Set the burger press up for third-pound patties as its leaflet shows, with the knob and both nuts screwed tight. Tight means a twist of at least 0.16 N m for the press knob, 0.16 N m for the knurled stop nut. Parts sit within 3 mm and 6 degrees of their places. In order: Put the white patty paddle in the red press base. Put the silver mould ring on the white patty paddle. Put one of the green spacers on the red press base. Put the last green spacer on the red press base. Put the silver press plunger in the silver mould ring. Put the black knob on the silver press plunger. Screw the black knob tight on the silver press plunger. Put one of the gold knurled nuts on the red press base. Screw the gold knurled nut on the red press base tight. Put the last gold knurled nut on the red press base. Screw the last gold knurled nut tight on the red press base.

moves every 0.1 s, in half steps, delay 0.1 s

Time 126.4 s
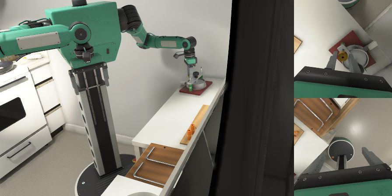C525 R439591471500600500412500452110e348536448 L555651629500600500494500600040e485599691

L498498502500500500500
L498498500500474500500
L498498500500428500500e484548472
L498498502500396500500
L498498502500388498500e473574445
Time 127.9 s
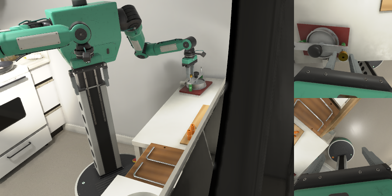C525 R439591470500600500412500452110e348536448 L555651629500600500444500417036e480613681

L498498500500386498500e500502498
L498498500500386498500e500502500
L498498502498386500500e500502500
L498498502498388500500e500502500
L498500502500386500500e500502498
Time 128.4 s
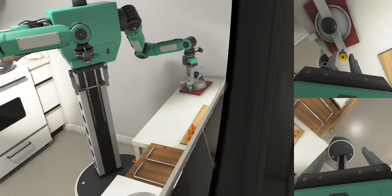C525 R439591470500600500412500452110e348536448 L555651629500600500546500411036e480613681

L498500502500386498500e503494503
L498498502500388498500e503494505
L498498500500388500500e502500498
L498498500500412500500e504496501
L498498502500456500500
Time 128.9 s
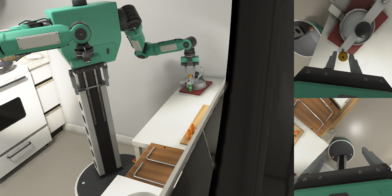C525 R439591470501600500412500452110e348536448 L555651629500600500600500495036e480613681

hold
hold
L498498502500502498464
hold
L498498500500500500500
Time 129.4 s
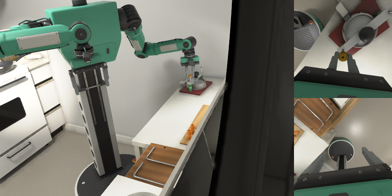C525 R439591470500600500412500452110e348536448 L555651629500600500600500505026e480613681

hold
L498498500500508500500
L498498500500548500500e515466528
L498498502500590500500
L498498502500610502500
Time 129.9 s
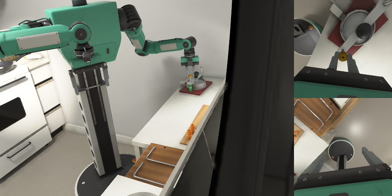C525 R439591471501600500412500452110e348536448 L555651629500600500598500481025e481610684

L498498502500612502500e522454529
L498500502500614502500e512478513
L498500502500614502500e505494503
L498500502500614502500e504500501
L498500502500612500500e500504498
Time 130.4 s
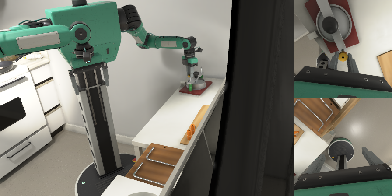C525 R439591470500600500412500452110e348536448 L556651629500600499530499405025e485599691

L498498502502612500500e501506496
L498498502502612500500e502502498
L498498502500612500500e502500500
L497498503502614500500e502500500
L497500503502612500500e504496501
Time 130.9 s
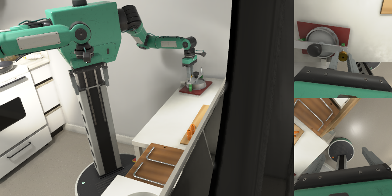C525 R439591470500600500412500452110e348536448 L556651629500600499431500428025e485600691

L497500503500612502500e504496501
L497500503502614500500e502502498
L497500503502614500500e501506496
L497500503500612500500e503494503
L499498504500614500500e505492503
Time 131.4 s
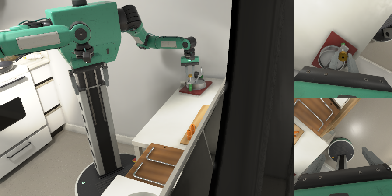C525 R439591470500600500412500452110e348536448 L555651629500600500403501525025e485600690

L499500504502614500500e504500499
L499500504500614500500e499508496
L499500504500614500500e499510494
L499500504502606500514e507492504
L500500502502566500511
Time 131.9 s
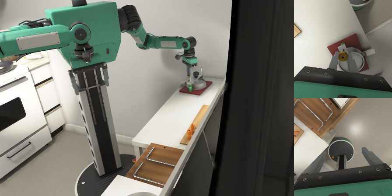C525 R439591470501600500412500452110e348536448 L555651629500600499476501597025e485600691

L500498502500522500500
hold
L496498501500492500500
L498498500500452500500
L498498500500410500500e477562462
